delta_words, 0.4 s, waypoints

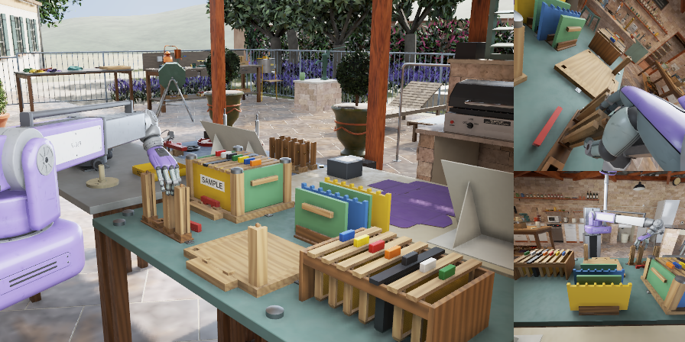R -278 464 1569, 0 100 0, 65 0 -76, 50, tips 16 15 122, 21 80 123, 4 80 123, -12 81 120, -28 82 106. Base. Camera 1398, 0 25 97, 100 0 0

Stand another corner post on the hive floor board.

R right 0 close 43t500529499i501485501m499482500r500500500l500500500
